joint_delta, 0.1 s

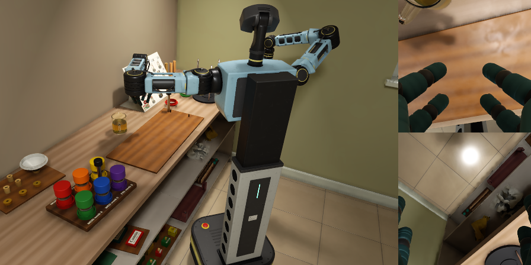R joints -23 127 27 122 119 -73 -46, 394 -263 284, 0 0 -100, 0 100 0, 112, tips 19 -66 131, 19 66 131, -19 66 131, -19 -66 131. L joints 92 89 -93 107 -90 90 -36, 400 447 207, -1 0 -100, 60 -80 -1, 34, tips 19 25 131, 19 -25 131, -19 -25 131, -19 25 131. Torso joints 745. Base. Camera -1105 650 927, 81 -29 -51, -30 -95 6

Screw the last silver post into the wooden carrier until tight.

R501499500500500500499500 L493363506433500493650500t500500500i500500499m500500500r500500500 B500500500
